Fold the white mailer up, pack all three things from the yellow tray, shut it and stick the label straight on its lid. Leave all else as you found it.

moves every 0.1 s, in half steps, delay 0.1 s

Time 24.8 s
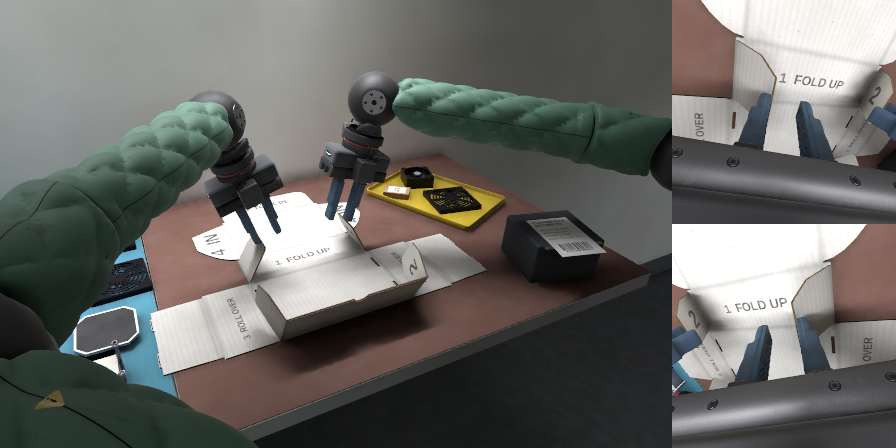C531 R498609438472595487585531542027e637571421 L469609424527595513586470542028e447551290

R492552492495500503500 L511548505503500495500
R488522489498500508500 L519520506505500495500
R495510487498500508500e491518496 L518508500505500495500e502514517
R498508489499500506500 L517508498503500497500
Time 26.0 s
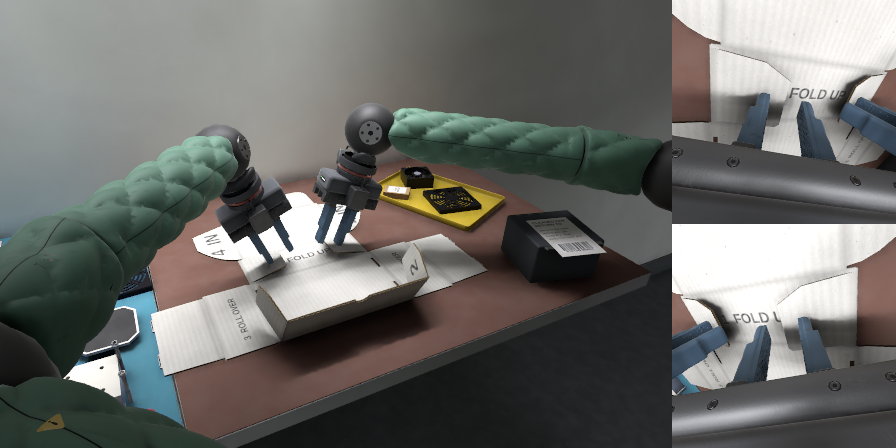C531 R494620436466593484584537541030e637579421 L473620426533593516583463541030e446557290

hold
hold
hold
R512476503 L497478495
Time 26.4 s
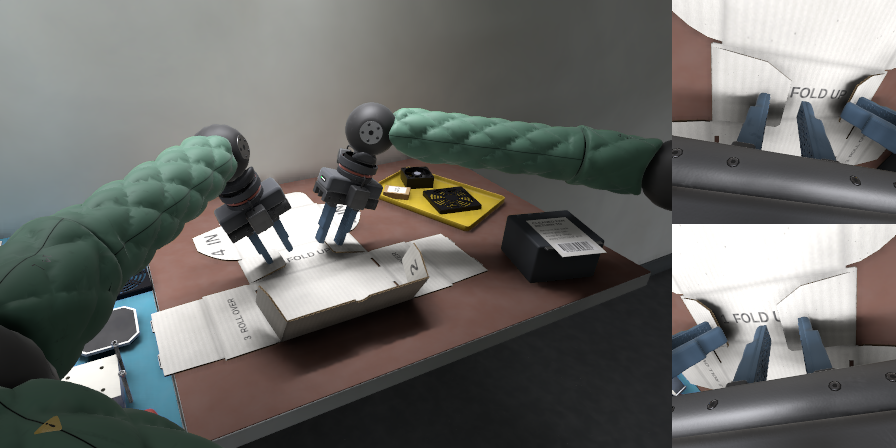C531 R494620436466593484584537541030e637579422 L473619425533593516583463541030e446557289

R521456507 L490458492
R530448511 L478448487
R538454514 L467454483e502492502
R545466520 L458466477
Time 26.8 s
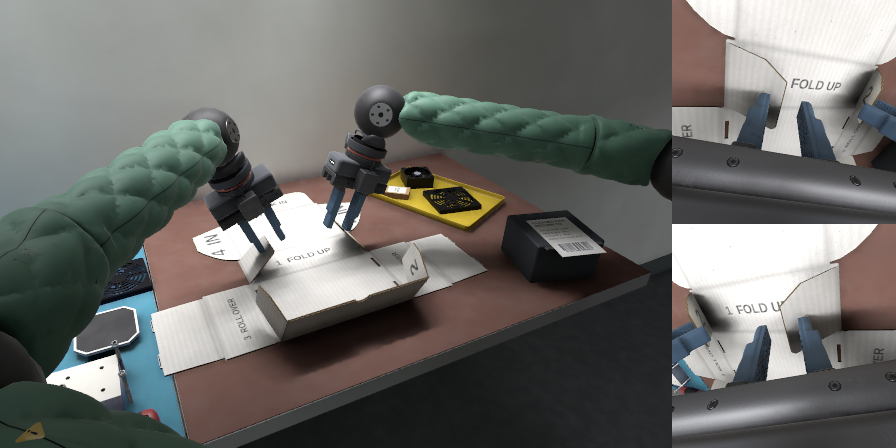C531 R499611438466593484584537541030e641576423 L469612423533593516584463541030e446555287

R548476516500500500513 L457472472500500500506
R541478480504500491500e512484503 L458466456
R533476442508500481525e495464497 L460458438500500502512
R521480412511498478500e479462491 L462472422497500505500
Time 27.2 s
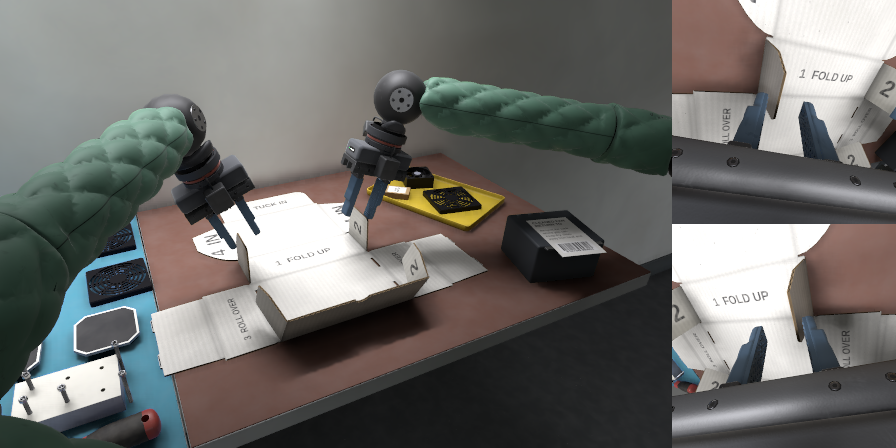C531 R508607437471595486585532541049e648572425 L459605416533593516584463541042e444553280

R514494409511498478513 L461496416496500509506
R508518418509500477500 L461514418493500515500e489506448
R507536432509500477512 L462518422490500518506e492498459
R507560450511500478500 L462520420488500520500e493502458
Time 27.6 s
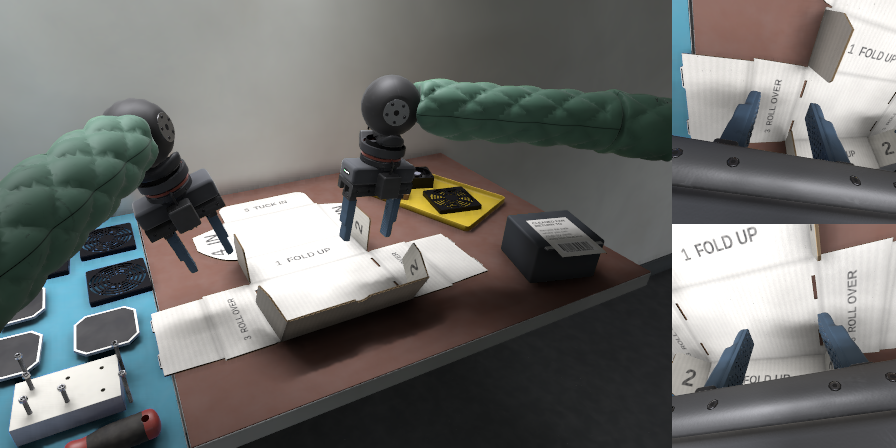C531 R510608418487599494589514543078e645564423 L449605398525596513586472542054e440553265

R505572466511500480500 L463526418489500520506e493508456
R503556484505500487500 L466540429489500520500
R502536492 L471554445489500520500
R504528501 L484536470493500513500
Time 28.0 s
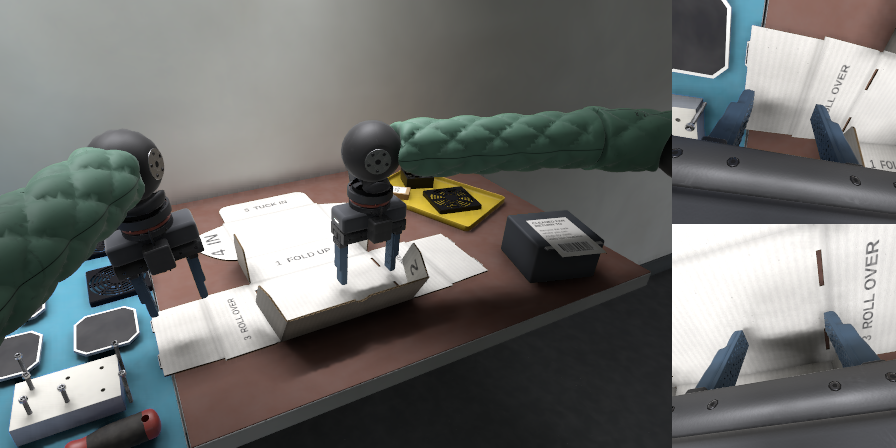C531 R510621412500600500590500544080e638565421 L441614381510599505589489544060e438554252

R504524501
R504514501
R502510498 L502496498
hold
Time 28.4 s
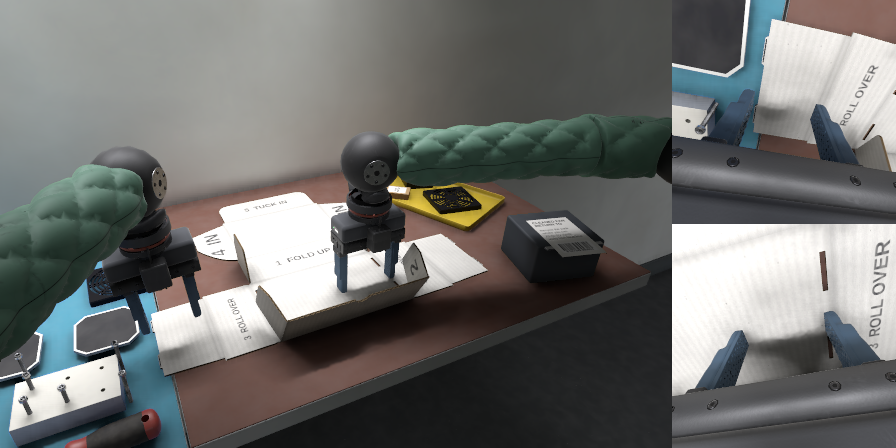C531 R510625412500600500590500544080e637568421 L439617379506600503590493544060e438555250

hold
hold
hold
L502510500
L502526500
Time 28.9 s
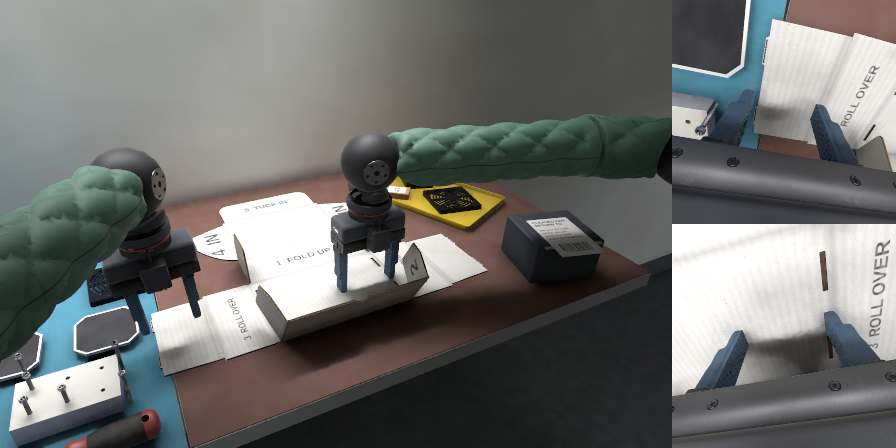C531 R510625412500600500590500544080e637568421 L439617379506600503590493544060e438555250

L502536500
L502530500
L504516501
L506502501
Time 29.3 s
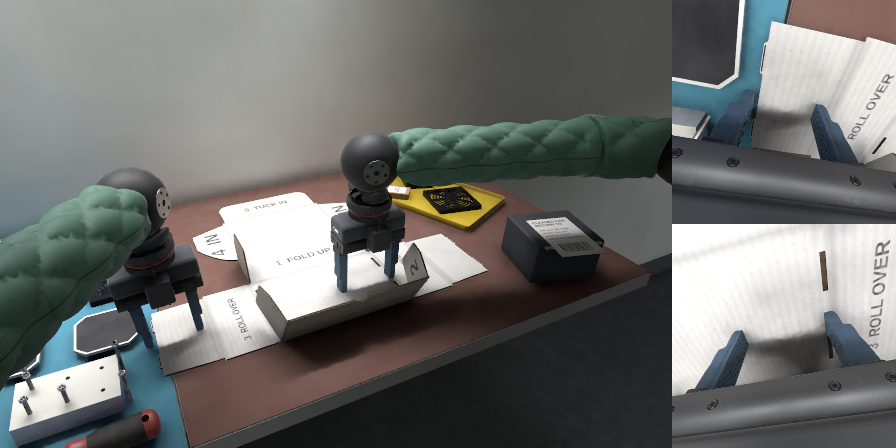C531 R510625412500600500590500544080e637568421 L439624379506600503590493544060e438558251

L511500505e502494519
L519498506e502496521
L519498506e502500521
L515496505e501504515
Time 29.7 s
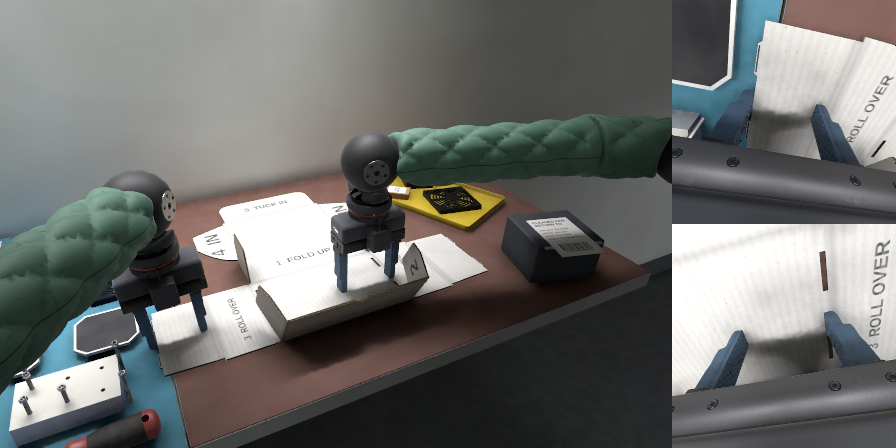C531 R510625412500600500590500544080e637568421 L440625380505600503589494544061e438557252

L513490505e501504515
L512482503503502497500e500502508
L510476502503502495500e500500508
L510472502
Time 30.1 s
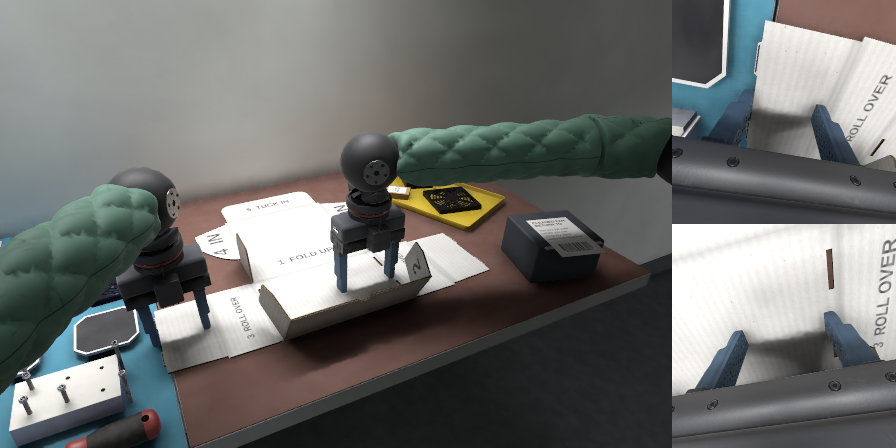C531 R510625412500600500590500544080e637568421 L441624380506600503590494544061e438556252

L511468505503500495500
L515466505503500495500
L519464506503500495500
L523464509503500495500
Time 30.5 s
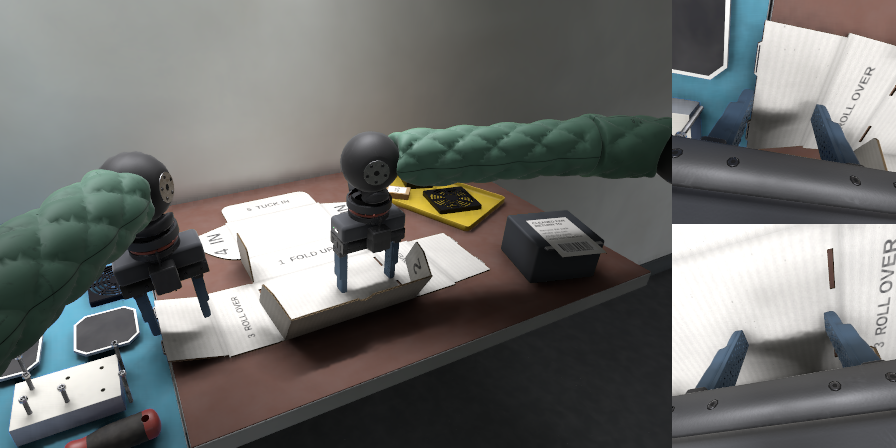C531 R510625412500600500590500544080e637568421 L442618381509600504589490544061e438555252

L526468512503502495500
L532470513504502493500
L537474516504500493500
L537482516504500493500e503494523
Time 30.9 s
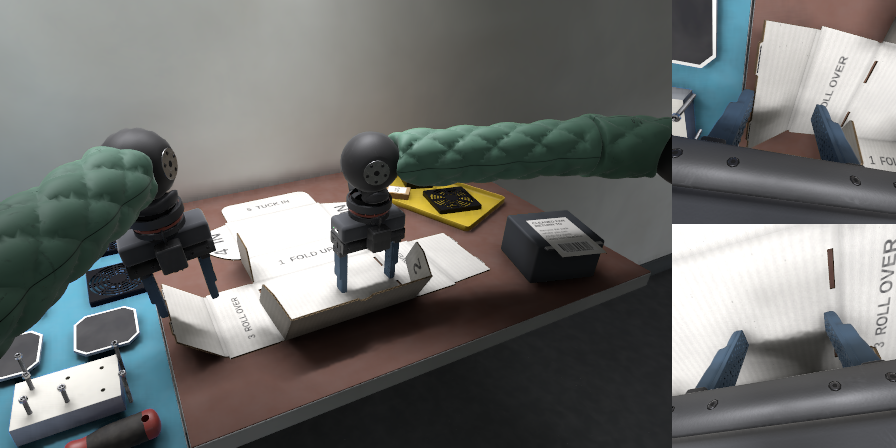C531 R510625412500600500590500544080e637568421 L446611383512599506589487543061e438554253

L537488516
L535494516504502493500
L528502512
L515506505504500493500
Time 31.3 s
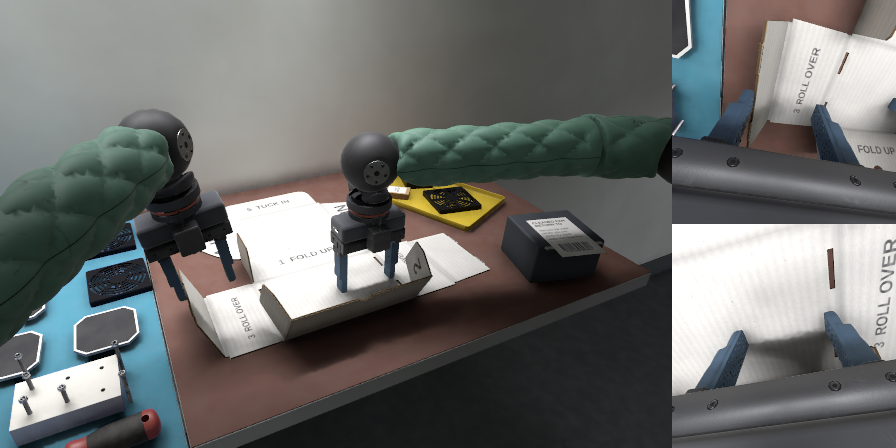C531 R510625412500600500590500544080e637568421 L453606386514599507589484543060e439551255

L486510491505500489500
L454514476507502485505
L443522469510502482500e492534461
L447526470511500478516e493534466
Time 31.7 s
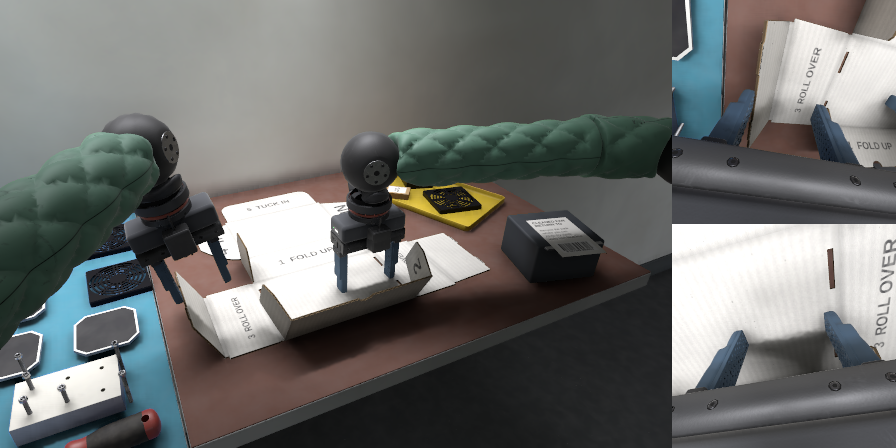C531 R510625412500600500590500544080e637568421 L449608384520598509588478543064e438554252

L475538484514498474500e494536480
L504546499514500472505
L525528509514500472500
L533504515514500474500
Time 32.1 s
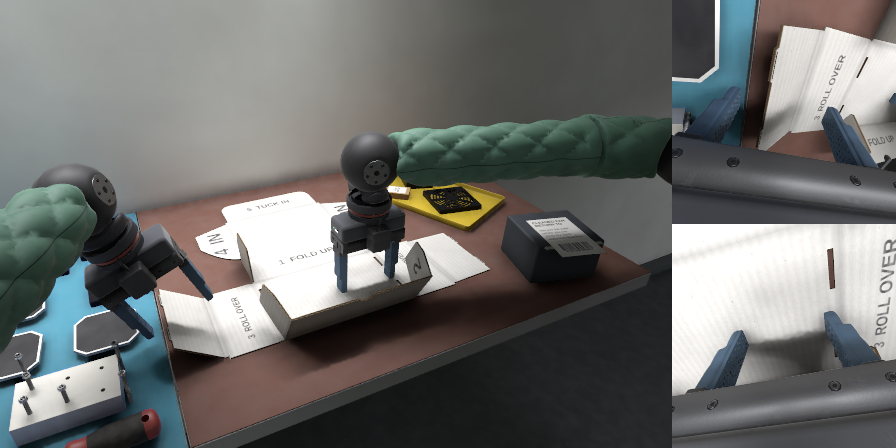C531 R510625412500600500590500544080e637568421 L443617381538591518582458539085e437562245

L524494511508500483500
hold
hold
hold
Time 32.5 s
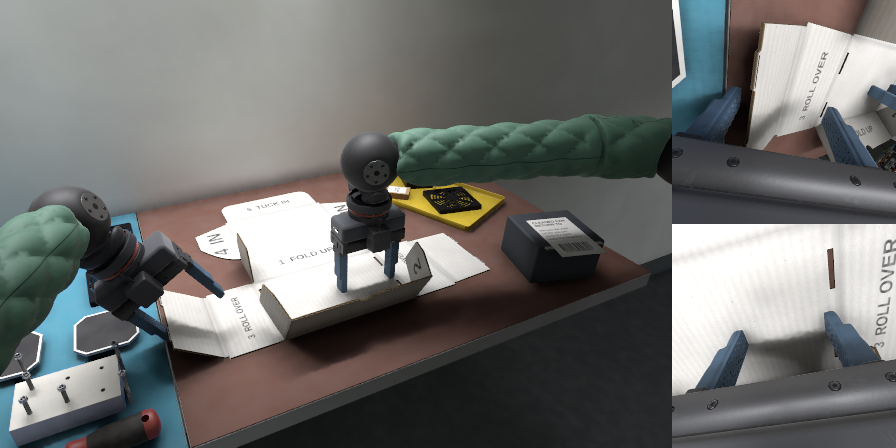C531 R510625412500600500590500544080e637568421 L447617383549584524575446537085e436565244

L519494506506500489500
L534492514513500478500
L537492516513500478500
L535494516507500485500
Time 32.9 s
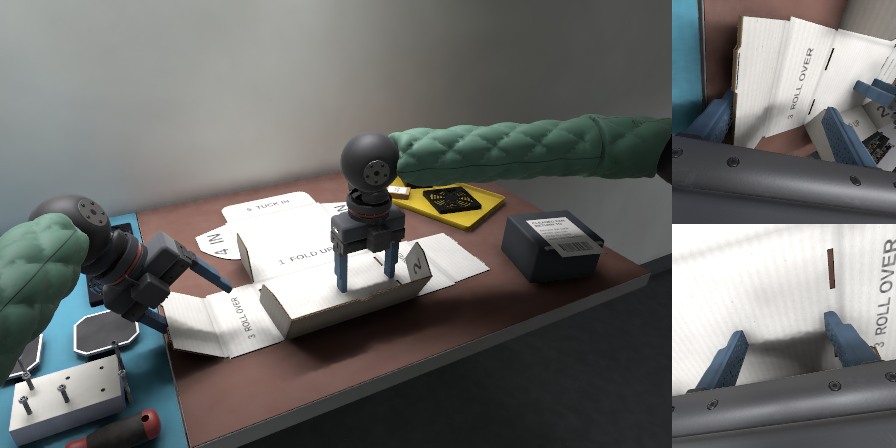C531 R510625412500600500590500544080e637568421 L451617385557577528569436533085e436567244

L533496515501500496500e501498525
L533500515499500504500
L528494512499500506500
L521486507497500505500
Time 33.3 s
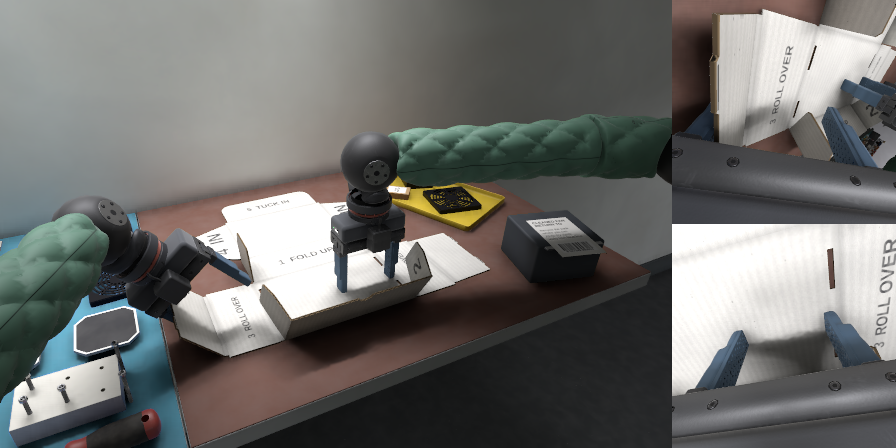C531 R510625412500600500590500544080e637568421 L458617388559575529568434533085e436567246

L519478506496500509500
L523474509493500513500
L530468513493500515500
L535466516492500517500
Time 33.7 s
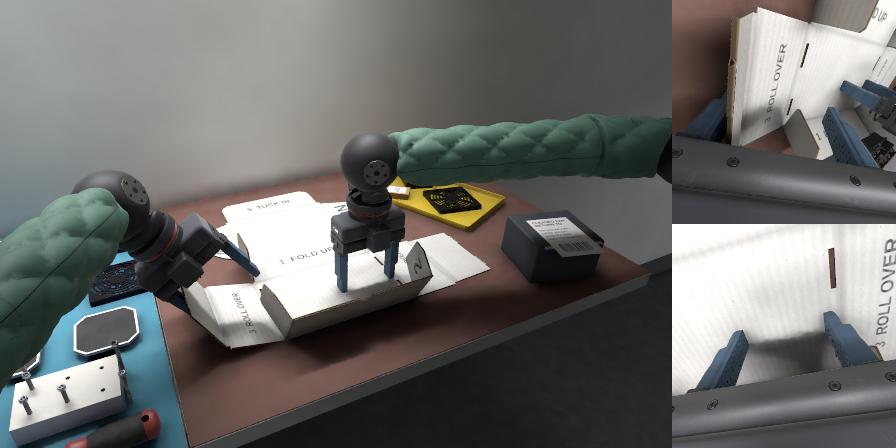C531 R510625412500600500590500544080e637568421 L460612389551582525574443536085e437563248

L539466517492502517500e507470544
L543470520493502513500e508468547
L547474520496500507500
L551478521499500504500
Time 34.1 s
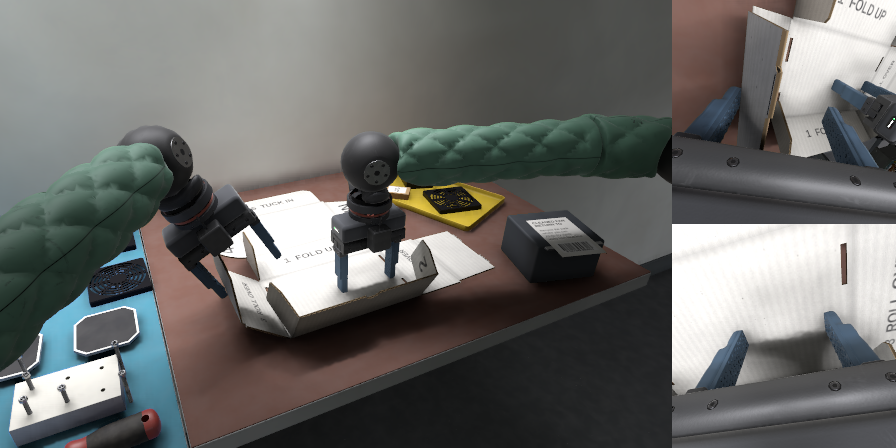C531 R510625412500600500590500544079e637568421 L467605393540590520581456539085e438556255

L552486524501500496500
L556494524505500489489
L551506521507500485500
L547518520508502483500
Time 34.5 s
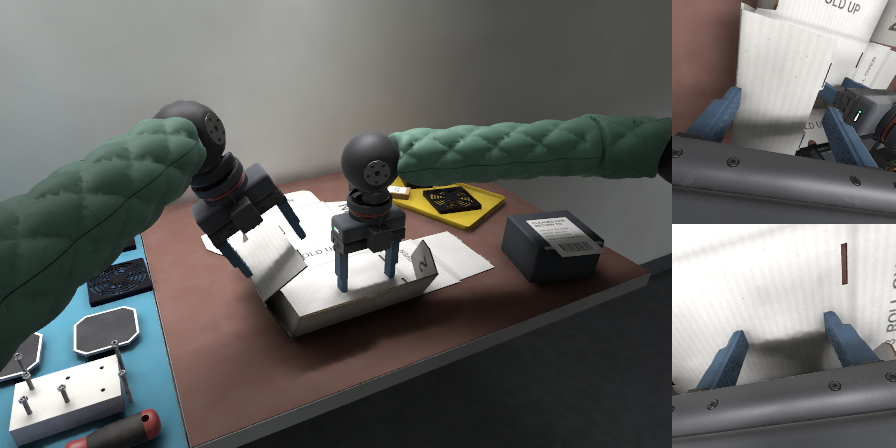C531 R510625412500600500590500544079e637568421 L476600397540589521580455539084e439553260

L547528520509502479500e498526518
L539534517509500479500
L525538509505500485500
hold
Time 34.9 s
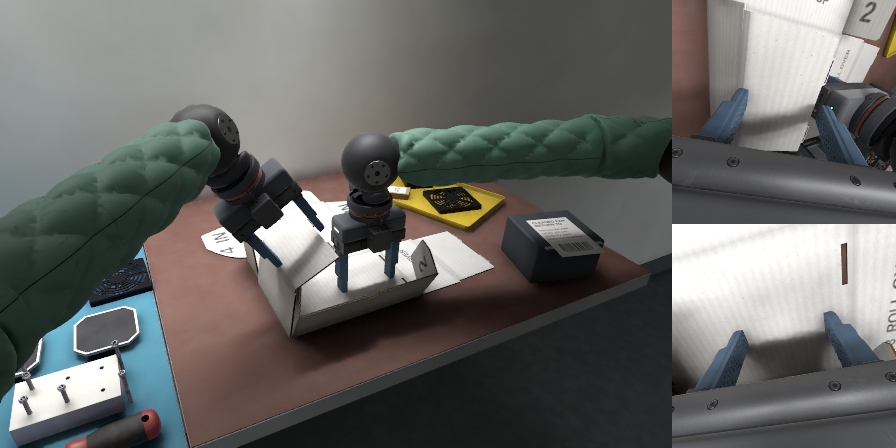C531 R510625412500600500590500544079e636568421 L485599401549583525575445536071e439554262

hold
hold
hold
L491516494
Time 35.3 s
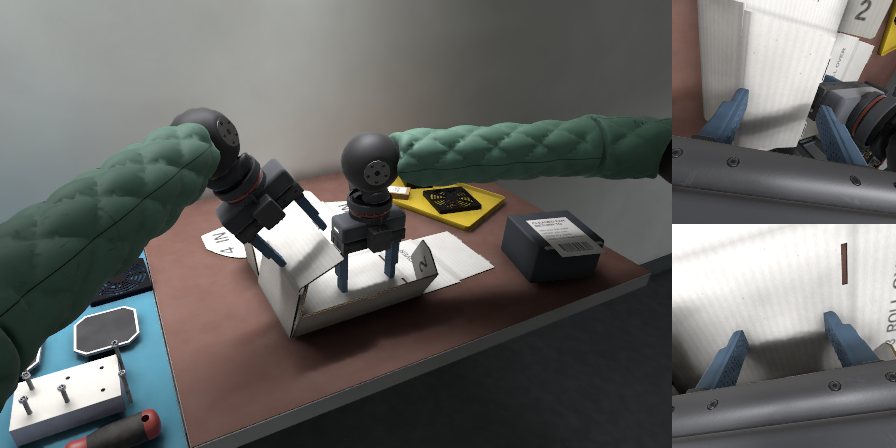C531 R510625412500600500590500544079e636568421 L485599402551582526574443536071e439555263

L480496488
L460498477
L442506467e494514470
L436524466e494518470
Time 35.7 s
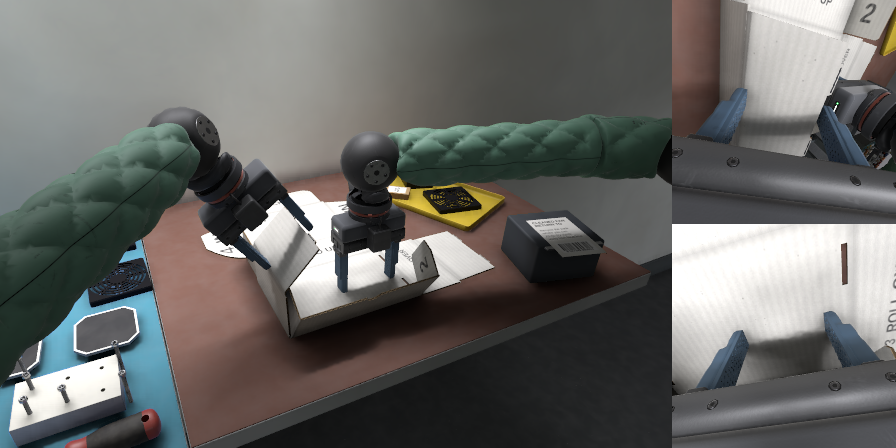C531 R510625412500600500590500544079e636568421 L478598398551582525574443536074e439556259

R500504500500500502497 L441534469e494522478
R504478517 L451506473e496516481
R516450538500500502493 L458462477e499500487
R543440546 L469432481e502486500
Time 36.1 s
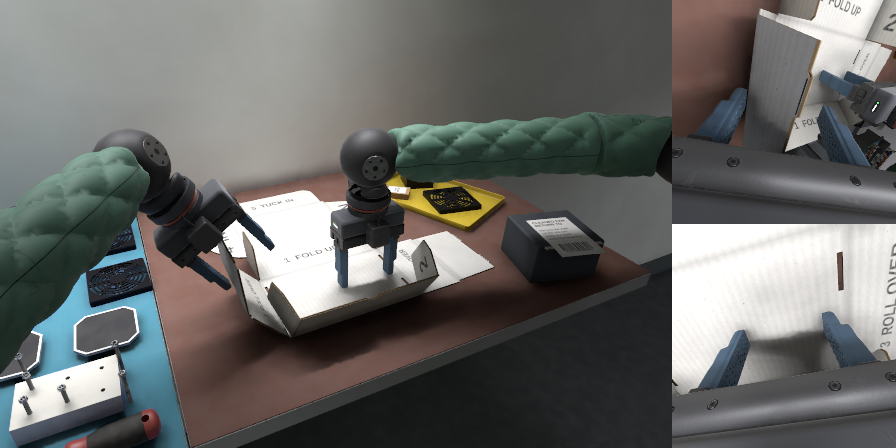C531 R511622415500600500590500544073e637567421 L465601392552582525574443536074e437559252

R568454545502500502497e552488515 L483422486e503484505
R582470548500500502500e566496518 L492422492e504484511
R580476546497500503497e566502516 L500430498502504502506e505478526
R580482544497500503500e568508515 L528448504504528511500
